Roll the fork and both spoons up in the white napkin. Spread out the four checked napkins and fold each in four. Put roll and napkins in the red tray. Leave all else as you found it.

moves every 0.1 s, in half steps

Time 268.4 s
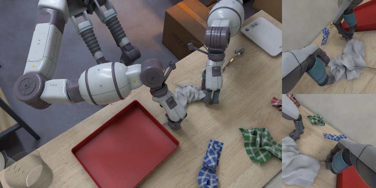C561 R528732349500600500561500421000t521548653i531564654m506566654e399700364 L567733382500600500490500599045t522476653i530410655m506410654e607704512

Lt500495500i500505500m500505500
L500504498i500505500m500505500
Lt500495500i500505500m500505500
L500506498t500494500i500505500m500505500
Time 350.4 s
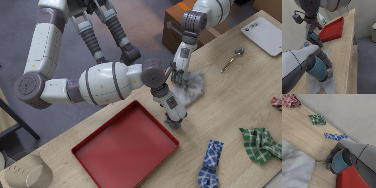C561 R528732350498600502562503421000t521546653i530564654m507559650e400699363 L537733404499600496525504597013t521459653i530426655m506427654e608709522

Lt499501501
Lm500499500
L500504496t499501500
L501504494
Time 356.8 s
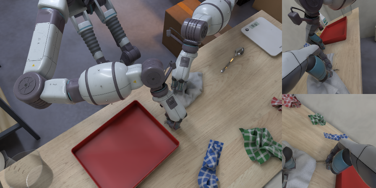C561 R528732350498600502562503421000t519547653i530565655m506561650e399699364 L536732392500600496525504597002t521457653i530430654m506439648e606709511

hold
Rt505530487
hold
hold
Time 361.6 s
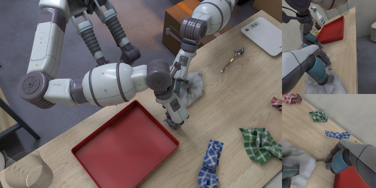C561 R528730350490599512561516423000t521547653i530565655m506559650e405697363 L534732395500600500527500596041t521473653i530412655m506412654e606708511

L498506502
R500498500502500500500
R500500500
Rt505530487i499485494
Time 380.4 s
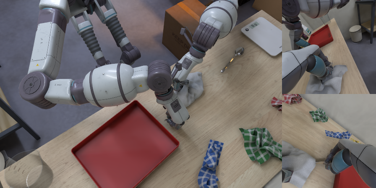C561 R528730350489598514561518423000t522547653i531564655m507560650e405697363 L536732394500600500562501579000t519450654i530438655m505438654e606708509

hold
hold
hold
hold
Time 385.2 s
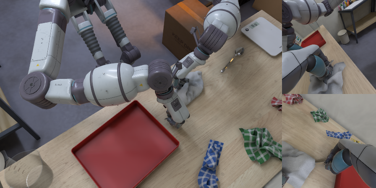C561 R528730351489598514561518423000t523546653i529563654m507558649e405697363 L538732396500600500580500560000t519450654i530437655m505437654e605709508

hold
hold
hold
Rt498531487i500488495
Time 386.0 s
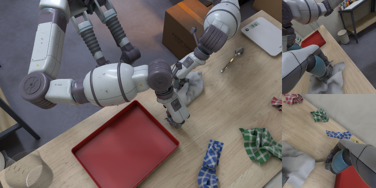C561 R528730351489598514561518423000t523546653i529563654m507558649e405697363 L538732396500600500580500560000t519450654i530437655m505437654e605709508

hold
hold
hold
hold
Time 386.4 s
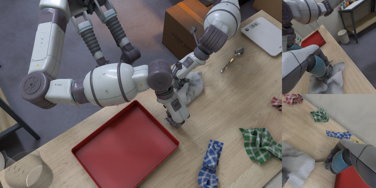C561 R528730351489598514561518423000t523546653i529563654m507558649e405697363 L538732396500600501580500560000t519450654i530437655m505437654e605709508

hold
hold
hold
hold
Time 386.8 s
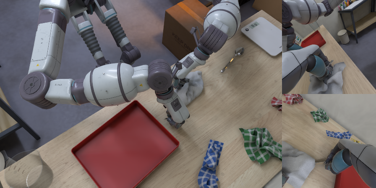C561 R528730351489598514561518423000t523546653i529563654m507558649e405697363 L538732397500600500580500560000t519450654i530437655m505437654e605709508

Rt497531486
hold
hold
hold
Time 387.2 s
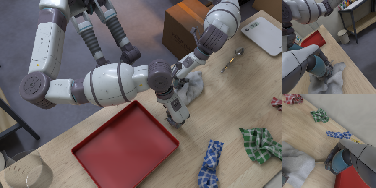C561 R528730351489598514561518423000t523545653i529563654m507558649e405697363 L538732397500600500580500559000t519450654i530437655m505437654e605709508

hold
hold
hold
hold
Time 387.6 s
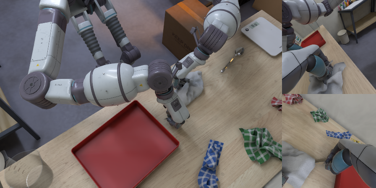C561 R528730351489598514561518423000t523546653i529563654m507558649e405697363 L538732397500600500581500559000t519450654i530437655m505437654e605709508

hold
Rt496531487
hold
hold
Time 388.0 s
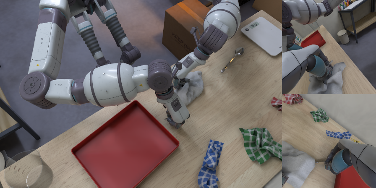C561 R528730351489598514561518423000t523545653i529563654m507558649e405697363 L538732397500600500581500559000t519450654i530437655m505437654e605709508

hold
hold
Rt495532486
hold
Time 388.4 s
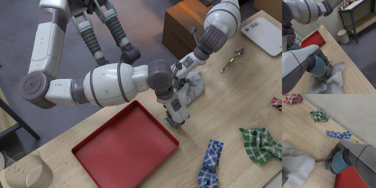C561 R528730351489598514561518423000t522545653i529563654m507558649e405697363 L538732397500600500581500559000t519450654i530437655m505437654e605709508

hold
hold
hold
hold
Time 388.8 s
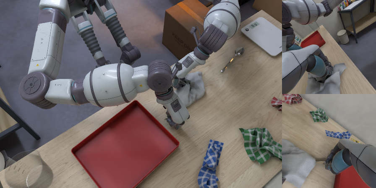C561 R528730350489598514561518423000t522546653i529564654m507558649e405697363 L538732397500600500581500559000t519450654i530438655m505437654e605709508

hold
hold
hold
hold
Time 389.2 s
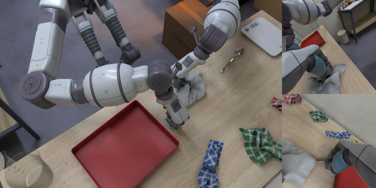C561 R528730350489598514561518423000t522546653i529564654m507558649e405697363 L538732397500600500581500559000t519450654i530438655m505437654e605709508

hold
hold
hold
hold
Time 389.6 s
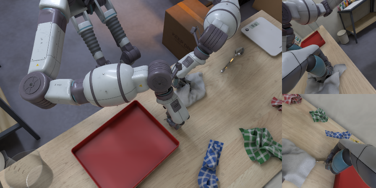C561 R528730350489598514561518423000t522546653i529564654m507558649e405697363 L538732397500600500581500559000t519450654i530438655m505437654e605709508

hold
L500500500500502500500
L500500500500504500500
L502500500500506500500
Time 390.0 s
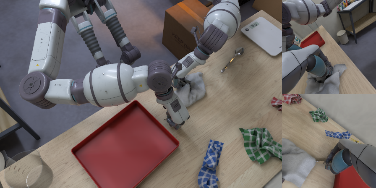C561 R528730350489598514561518423000t522546653i529564654m507558649e405697363 L538732397500600500582500558000t519450654i530438655m505437654e605709508

Rt494531486 L502500500500508500500
L500500500500510500500
L500500500500510500500
L502500500500512500500
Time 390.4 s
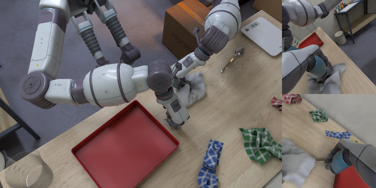C561 R528730350489598514561518423000t522546653i529564654m507558649e405697363 L538732397500600500585500552000t519450654i530438655m505437654e604709507

L502500500500512500500
L500500500500514500500
L500500500500514500500e499494492
L502500500500514500500
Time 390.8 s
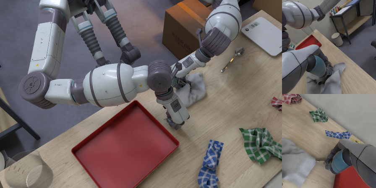C561 R528730350489598514561518423000t522546653i529564654m507558649e405697363 L538733397500600500590500544000t519450654i530438655m505437654e604709505

L502500500500512500500
L500502500500514500500
L500500500500514500500
L502500500500512500500
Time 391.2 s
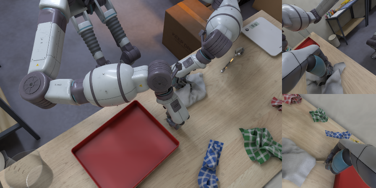C561 R528730350489598514561518423000t522546653i529565654m507558649e405697363 L539732397500600500593500536000t519450654i530438655m505437654e603709503

L502500500500510500500
L500500500500510500500
Rt493531486 L500500500500510500500
L500500500500508500500
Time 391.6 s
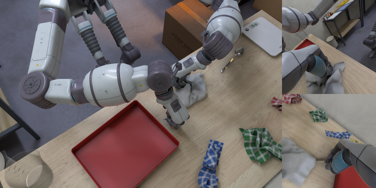C561 R528730350489598514561518423000t522546653i529565655m507558649e405697363 L539732397500600500596500529000t519450654i530438655m505437654e602709502

L500500500500506500500
hold
L500500502500504500500
hold
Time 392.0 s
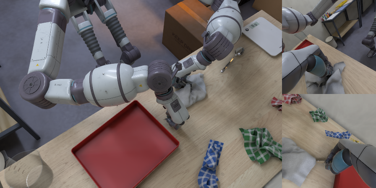C561 R528730350489598514561518423000t522546653i529565655m507558649e405697363 L539732397500600500596500527000t519450654i530437655m505437654e602709501

hold
hold
hold
hold
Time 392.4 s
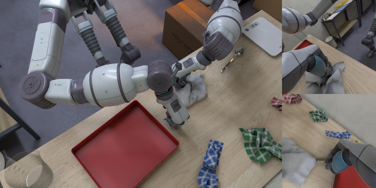C561 R528730350489598514561518423000t522546653i529565655m507558649e405697363 L539732397500600500596500527000t519450654i530437655m505437654e602709501

hold
hold
L500500500
hold
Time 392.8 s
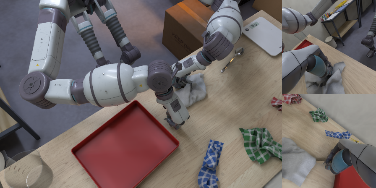C561 R528730350489598514561518423000t522546653i529565655m507558649e405697363 L539732397500600500596500527000t519450654i530438655m505437654e602709501

hold
hold
hold
Rt492531486
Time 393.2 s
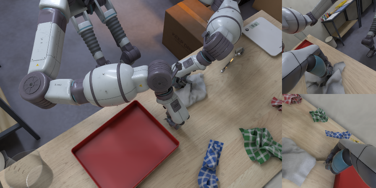C561 R528730350489598514561518423000t522546653i529565655m507558649e405697363 L539732397500600500596500527000t519450654i530438655m505437654e602709501

hold
hold
hold
hold
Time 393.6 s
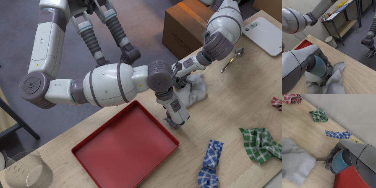C561 R528730350489598514561518423000t522546653i529565655m507558649e405697363 L539732397500600500596500527000t519450654i530438655m505437654e602709501

hold
hold
hold
hold
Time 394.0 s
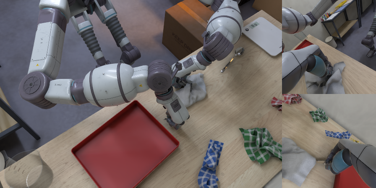C561 R528730350489598514561518423000t522546653i529565655m507558649e405697363 L539732397500600500596500527000t519450654i530438655m505437654e602709501

hold
hold
hold
hold
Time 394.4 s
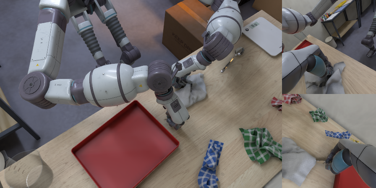C561 R528730350489598514561518423000t522546653i529565655m507558649e405697363 L539732397500600500596500526000t519450654i530438655m505437654e602709501

hold
hold
hold
hold
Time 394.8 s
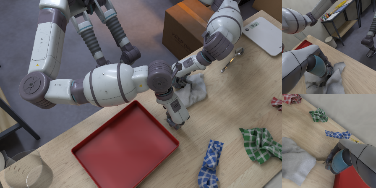C561 R528730350489598514561518423000t522546653i529565655m507558649e405697363 L539732397500600500596500526000t519450654i530438655m505437654e602709501

hold
hold
hold
Rt491531486
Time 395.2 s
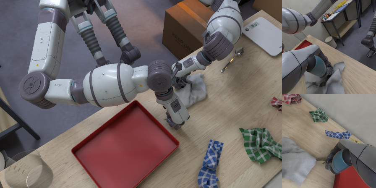C561 R528730350489598514561518423000t522546653i529565655m507558649e405697363 L539732397500600500596500526000t519450654i530438655m505437654e602709501

hold
hold
hold
hold
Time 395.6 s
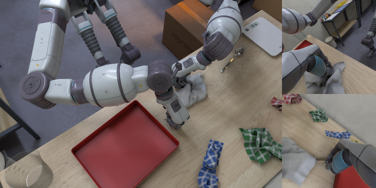C561 R528730350489598514561518423000t521547653i529565655m506558649e405697363 L539732397500600500596500526000t519450654i530438655m505437654e602709501

hold
hold
hold
hold
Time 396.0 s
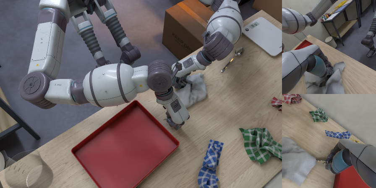C561 R528730350489598514561518423000t521547653i529565655m506558649e405697363 L539732397500600500596500526000t519450654i530438655m505437654e602709501

hold
hold
hold
hold
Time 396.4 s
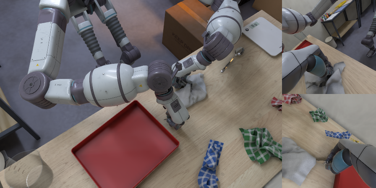C561 R528730350489598514561518423000t521547653i529565655m506558649e405697363 L539732397500600500596500526000t519450654i530438655m505437654e602709501

hold
hold
hold
hold
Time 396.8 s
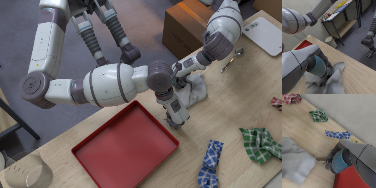C561 R528730350489598514561518423000t521547653i529565655m506558649e405697363 L539732397500600500597500526000t519450654i530438655m505437654e602709501

hold
hold
hold
hold
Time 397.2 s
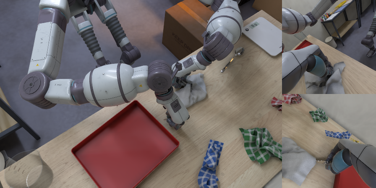C561 R528730350489598514561518423000t521547653i529565655m506558649e405697363 L539732397500600500597500526000t519450654i530438655m505437654e602709501

hold
hold
hold
hold
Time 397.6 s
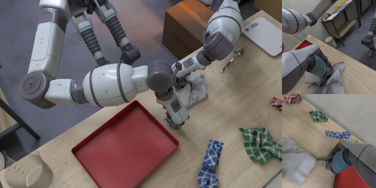C561 R528730350489598514561518423000t521547653i529565655m506558649e405697363 L539732397500600500597500526000t519450654i530438655m505437654e602709501

hold
hold
hold
hold
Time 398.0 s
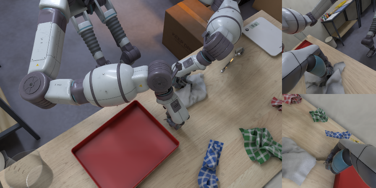C561 R528730350489598514561518423000t521547653i529565655m506558649e405697363 L539732397500600500597500526000t519450654i530438655m505437654e602709501

hold
hold
hold
Lt506467485i498521490m501508495
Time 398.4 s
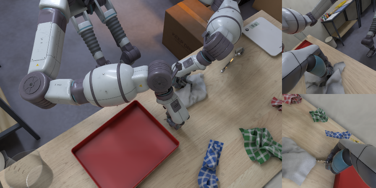C561 R528730350489598514561518423000t521547653i529565655m506558649e405697363 L539732397500600500597500526000t519450654i530438655m505437654e602709501

Lt504486493i499504497m501495498
Lt502512500i501483501m501482501
Lt502523500i501475500m501478501
Lt503527501i499478500m500480501
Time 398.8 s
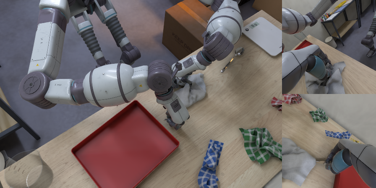C561 R528730350489598514561518423000t521547653i529565655m506559649e405697363 L539732397500600500597500526016t521459653i531424655m506421654e602709501

Lt501516500i499486499
Lt500505500i499495500m500496500
hold
Lt500499500
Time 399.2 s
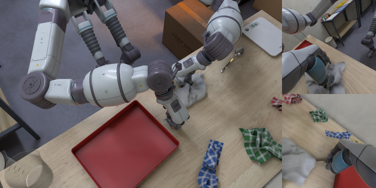C561 R528730350489598514561518423000t521547653i529565655m506559649e405697363 L539732397500600500597500526043t521474653i530410655m506410654e602709501

hold
hold
hold
hold
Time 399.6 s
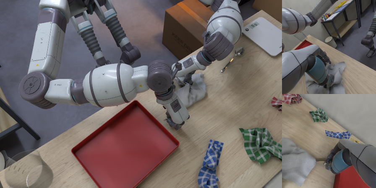C561 R528730350489598514561518423000t521547653i529565655m506559649e405697363 L539732397500600500597500526042t521473653i530411655m506411654e602709501

hold
hold
hold
hold
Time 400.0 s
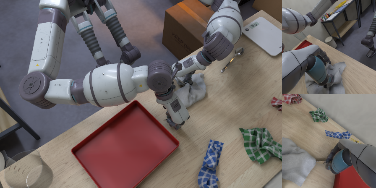C561 R528730350489598514561518423000t521547653i529565655m506559649e405697363 L539732397500600500597500526042t521473653i530411655m506411654e602709501

hold
hold
L502500496500504500500
L507500495500508500500
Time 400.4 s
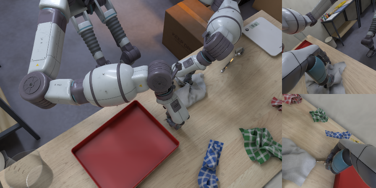C561 R528730350489598514561518423000t521547653i529565655m506559649e405697363 L539732397500600500597500525042t521473653i530411655m506411654e602709500

L509500491500510500500
L509498489500512500500
L509498489502514500500
L509500491502516500500
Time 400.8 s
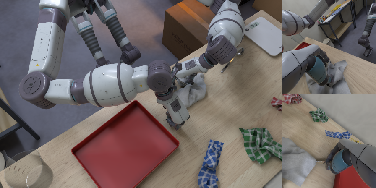C561 R528730350489598514561518423000t521547653i529565655m506559649e405697363 L541732395500600500599500516042t521473653i530411655m506411654e601709497

L509500491500516500500
L507500491500516500500
L507498493500516498500
L507500493500516498500
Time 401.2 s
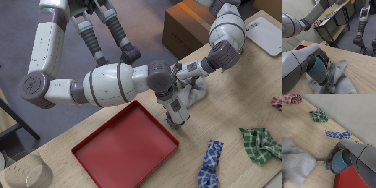C561 R528730350489598514561518423000t521547653i529565655m506559649e405697363 L543732393500600500600500505042t522473653i530411655m506411654e599709492

L507500495500516500500
L505502494500516500500e494490481
L505500494500514498500
L504500496500510498500
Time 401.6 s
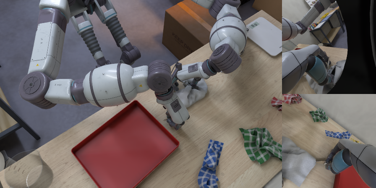C561 R528730350489598514561518423000t521547653i529565655m506559649e405697363 L544732392500600500600500493042t522473653i530411655m506411654e597707489

hold
Lt499500500
hold
hold
